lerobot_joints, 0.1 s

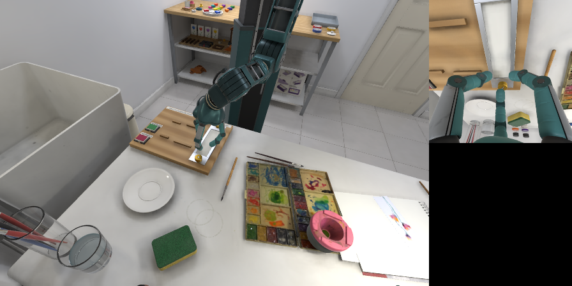R joints 42 15 86 -39 -106 -71, 328 -320 66, 12 -15 -98, 92 40 5, 36, tips 0 -26 152, 23 13 152, -23 13 152. Torso joints 718. Base. Camera 780 -392 539, -67 16 -72, 18 98 5
{"j1.pos": 41.8, "j2.pos": 14.5, "j3.pos": 86.5, "j4.pos": -39.4, "j5.pos": -105.6, "j6.pos": -70.6, "grip.pos": 24, "thumb_x.pos": 0.0, "thumb_y.pos": -26.4, "thumb_z.pos": 152.1, "index_x.pos": 22.9, "index_y.pos": 13.2, "index_z.pos": 152.4, "middle_x.pos": -22.8, "middle_y.pos": 13.1, "middle_z.pos": 152.5, "t1.pos": 718.2, "forward.pos": 0.0, "left.pos": 0.0, "turn_left.pos": 0.0}

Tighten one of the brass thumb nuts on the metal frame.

{"j1.pos": 40.8, "j2.pos": 2.1, "j3.pos": 101.6, "j4.pos": -43.5, "j5.pos": -91.9, "j6.pos": -85.0, "grip.pos": 25, "thumb_x.pos": 0.0, "thumb_y.pos": -26.0, "thumb_z.pos": 152.0, "index_x.pos": 23.5, "index_y.pos": 13.5, "index_z.pos": 152.4, "middle_x.pos": -23.3, "middle_y.pos": 13.3, "middle_z.pos": 152.3, "t1.pos": 718.3, "forward.pos": 0.0, "left.pos": 0.0, "turn_left.pos": 0.0}
